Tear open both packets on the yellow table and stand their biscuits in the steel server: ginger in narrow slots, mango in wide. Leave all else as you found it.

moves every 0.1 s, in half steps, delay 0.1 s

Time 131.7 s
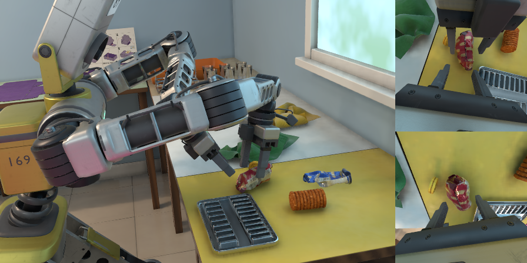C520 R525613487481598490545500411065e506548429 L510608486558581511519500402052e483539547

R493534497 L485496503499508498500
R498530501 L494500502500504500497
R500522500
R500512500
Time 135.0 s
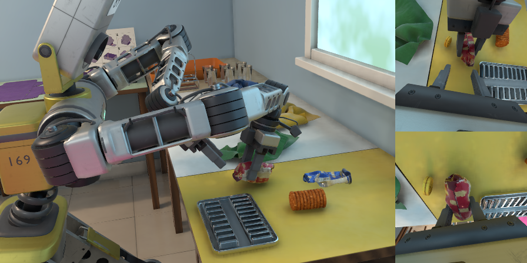C520 R522614487464593494527504404037e507552428 L507603489562578503506500400049e480535554

R494486502496528522500 L500480507498512497500
R492486503498528521500 L500480507499512496500
R492488503498528521500 L500482507501512497500
R495486503499530523500 L502482506501512497500
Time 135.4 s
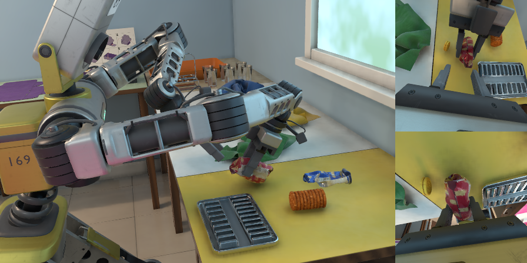C520 R520611487449586500506504400037e507555429 L507599490564577497497499400049e477534560

R493486505497528524500 L507486503501514497500
R494488502498526521500 L512490499501514497500
R496490501497518514500 L515494497499514496500
R498494501498512508500 L517496496499512496500
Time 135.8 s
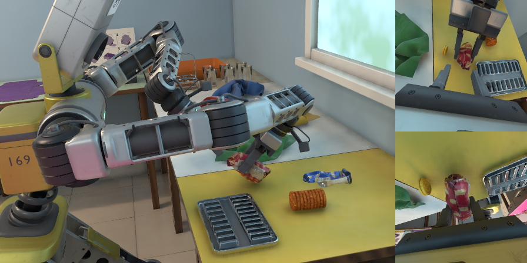C520 R519608488437577511485501401037e508558428 L508596491565576491487499401049e474534565

L514498495501510497500
L509500496
L503500498500504500500
L500500500
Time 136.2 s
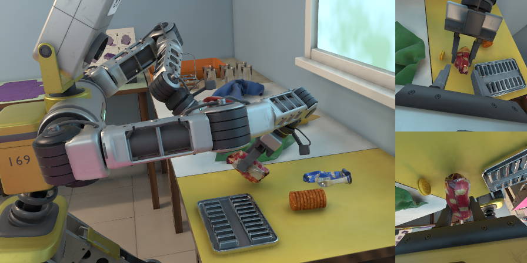C520 R519607488435574514480500402037e508558427 L511596490566574486480500402049e473535567

hold
hold
hold
hold
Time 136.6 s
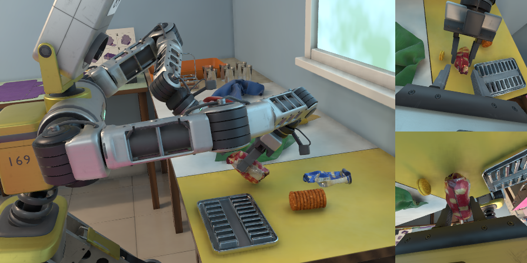C520 R519607488435574514480500402037e508558427 L511596490565574485479500402049e473535567

hold
hold
hold
hold
